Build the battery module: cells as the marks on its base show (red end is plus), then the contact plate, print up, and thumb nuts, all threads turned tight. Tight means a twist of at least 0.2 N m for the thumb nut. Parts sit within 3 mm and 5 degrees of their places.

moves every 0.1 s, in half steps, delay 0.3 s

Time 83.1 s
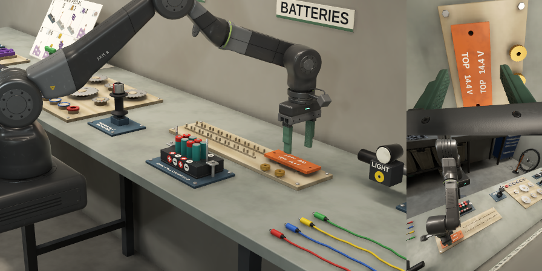C520 R560658658500600500421500439066e478558652

R498522499
R498512499500498500472
R497504501
hold
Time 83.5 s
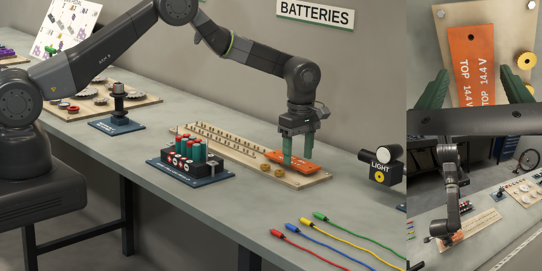C520 R560666658500600500421500439066e480562652

hold
hold
hold
R496494501
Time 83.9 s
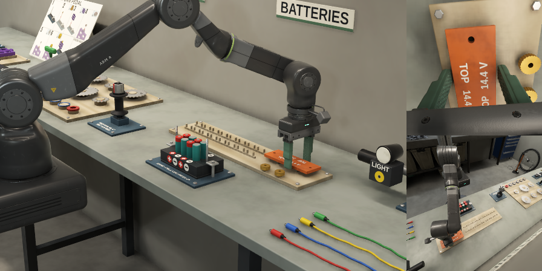C520 R561668658500600500422500438053e480563652

R489478500
R477460500
R451446502
R423442502
R399444503
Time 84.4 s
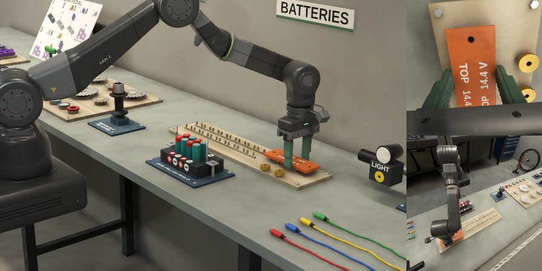C520 R560667658500600500421500438053e480561652

R387452502
R382460505
R380466504499502502500
R378472503
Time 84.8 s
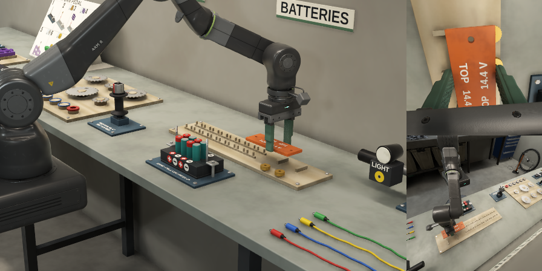C520 R545655659501600500421500438053e468544651

R378476503
R386482504
R399488503
R423496502
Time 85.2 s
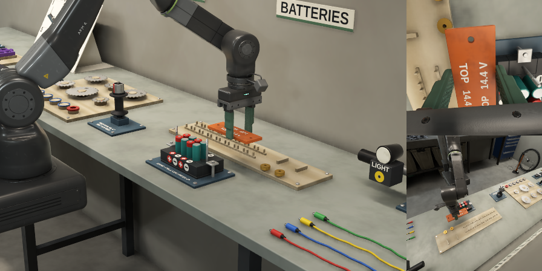C520 R518648660500600500421500439053e450527650

R446502502
R472502501
hold
hold
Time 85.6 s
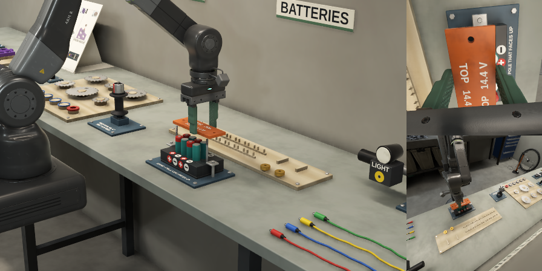C520 R497646660500600499421500439053e436518649

hold
hold
hold
R499498497
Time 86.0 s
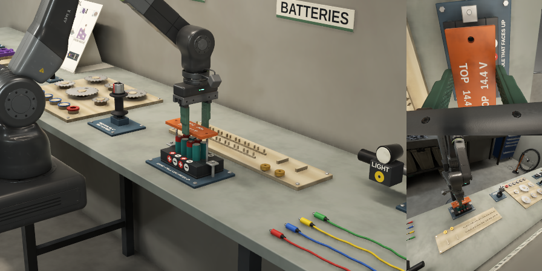C520 R494646661500600499421499439053e434517649

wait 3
R498500499501500498500
R500504500503498499500
R497508501
R497510501
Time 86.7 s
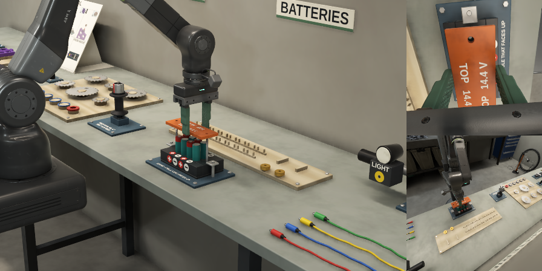C520 R494646660500600499421499439053e434517649

R498510499
R498510499
R498508499
R498508499
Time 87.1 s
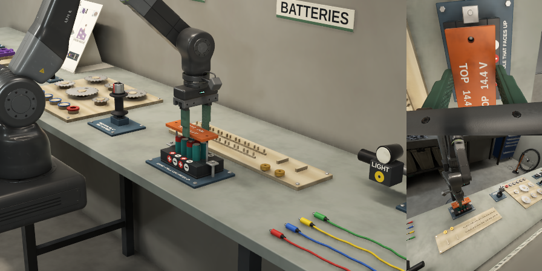C520 R494648661500600500421500438053e435518649

R498510499
R498510499
R498510499
R498508499
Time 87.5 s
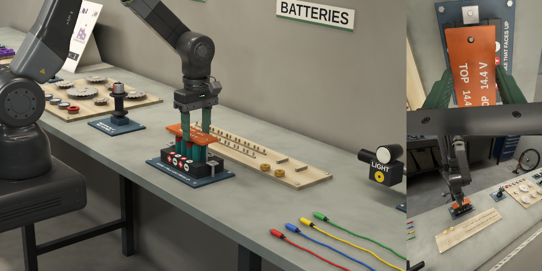C520 R494651661500600500421500438053e437519650

hold
hold
R497500501500500500511
hold
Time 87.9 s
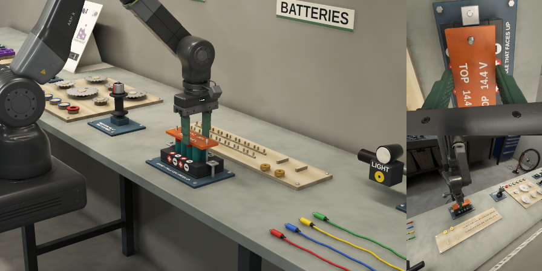C520 R494653660500600500421500438053e439520651

hold
R498500499
R499496497
R503480499
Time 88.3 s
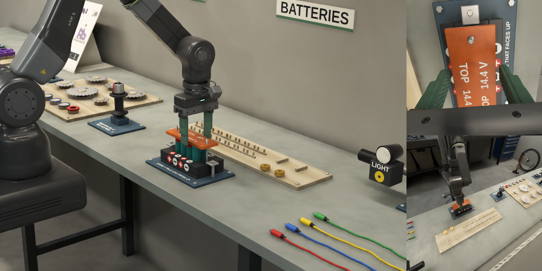C520 R494653661500600500421500438064e439520651

R511462498501498498500
R538458494500490500500
R567466492500480500474
R593492488500476500500
R604518488500474500500
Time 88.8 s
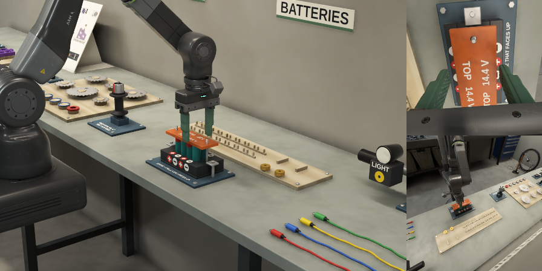C520 R495649661500600500422501438064e437519649

R607538487500474500500
R602546487498474499500
R589548489499476497500
R573548492501480498500
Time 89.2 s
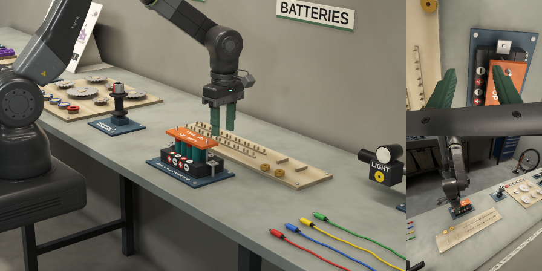C520 R517648658500600500436500424038e452528649

R551540495501486498500
R531532496501490498500
R513516498
R502504501
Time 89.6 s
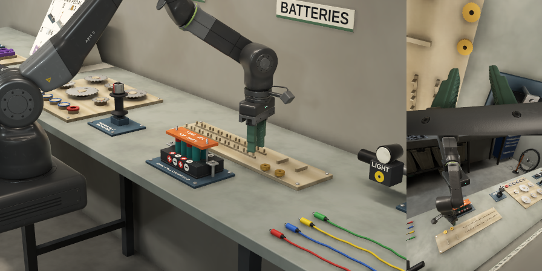C520 R534657656500600500448500415038e464539650

hold
hold
hold
hold
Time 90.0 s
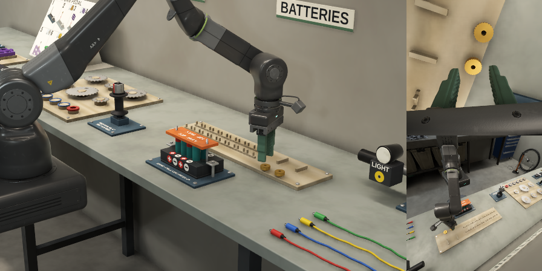C520 R539662655500600500452500412038e468544650

R497496501
hold
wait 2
R497516501
R499530502499500502500
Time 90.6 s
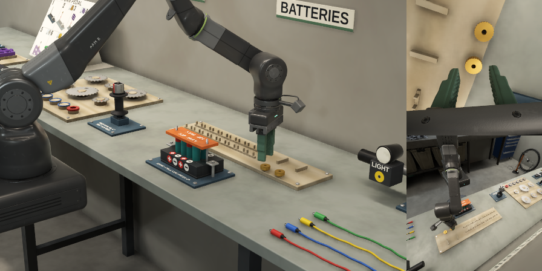C520 R539662656500600500452500412038e468544650

R499532502
R497526501
R496518501
R497508501500500500472
R498502499
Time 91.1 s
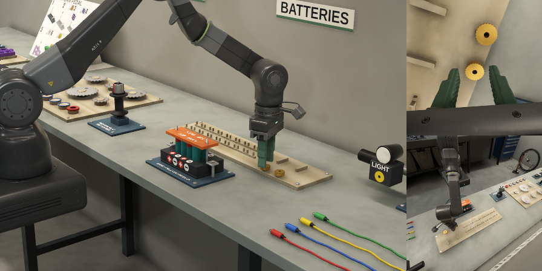C520 R539667656499600500452500412038e470547651

R498500499
hold
hold
hold
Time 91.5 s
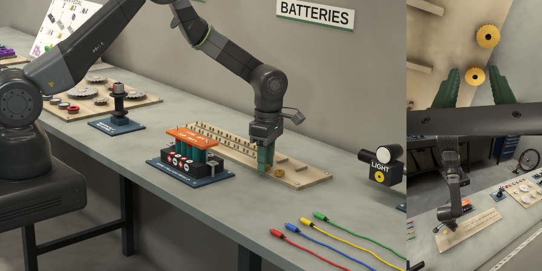C520 R539670656499600500452500412034e471548652

R496496501499498497500
R489482502499494497500
R478462507500486500500
R456450516500474500500
R432446525500464500500
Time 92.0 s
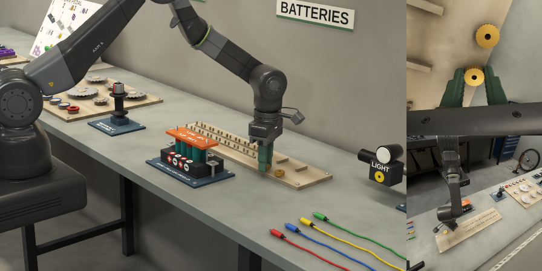C520 R539670656500600500453500412025e471548652

R413446531500458500500
R403448536499454502500
R396454537499452502500
R393460539502452501500
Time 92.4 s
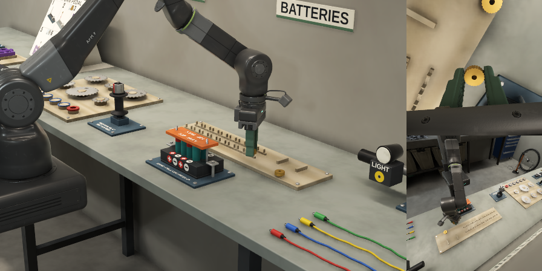C520 R528659660501600500473500404025e462538652

R393464539502454501500
R395468539499454502500
R400476537499456502500
R413482531502462501500
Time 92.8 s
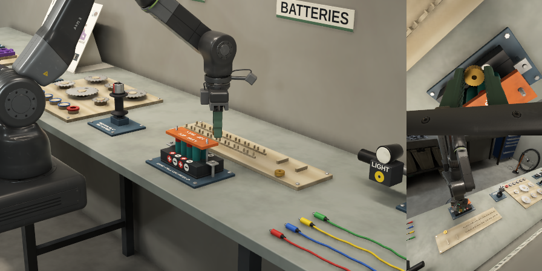C520 R505650668501600500509500400025e445525654

R434492523502474501500
R454500516499486502500
R476502507499494502500
R491500501
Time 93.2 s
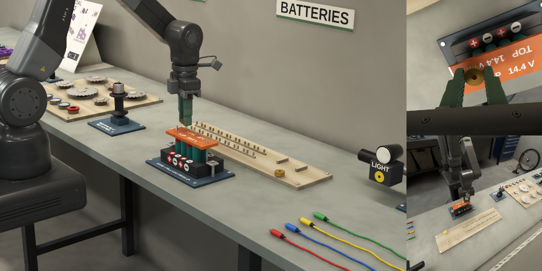C520 R483645677501600500541500409025e427516655

R498498499
hold
hold
hold
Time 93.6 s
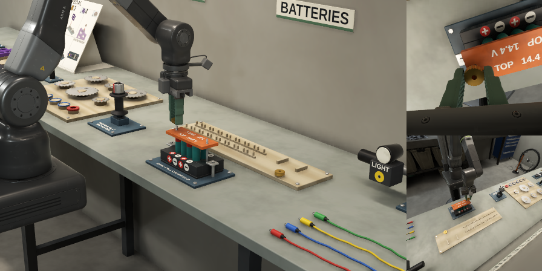C520 R480645678500600500543500410025e426516655

R501500498
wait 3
R499500497501500498500
R498504495
R498508495
R499510497
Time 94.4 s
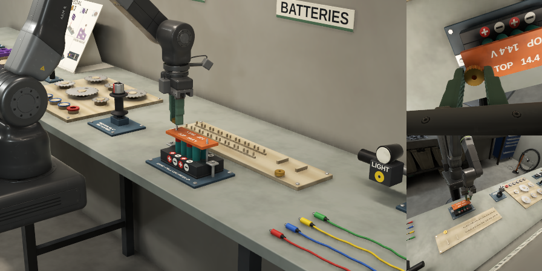C520 R481646678500600500543500410025e426516655

R498510499
R498510499
R498508499
R498504499
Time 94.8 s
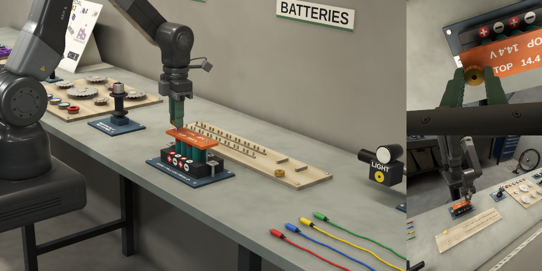C520 R481647677500600500543500410025e427516656

hold
hold
R499500497500532500500
R499500497503568499500
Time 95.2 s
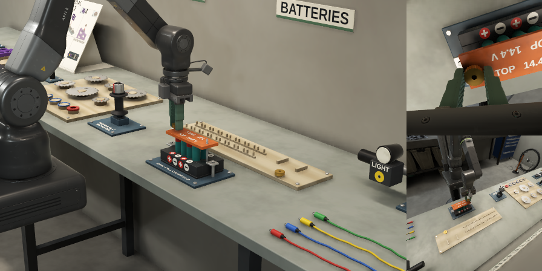C520 R481649677500600500543500410025e428517657

R499500497503594499500
R499500497500608500500
R499500497500616500500
R499500497500618500500
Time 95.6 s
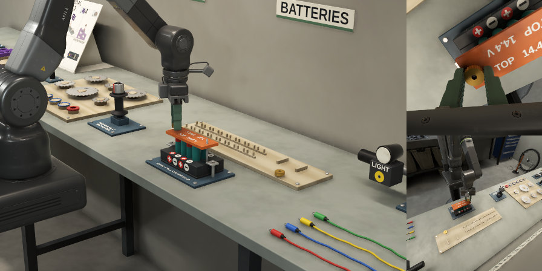C520 R481649677501600501511501401025e428517656

R499500497500616500500
R499500497502616501500
R499500497502616501500
R499500497500616500500
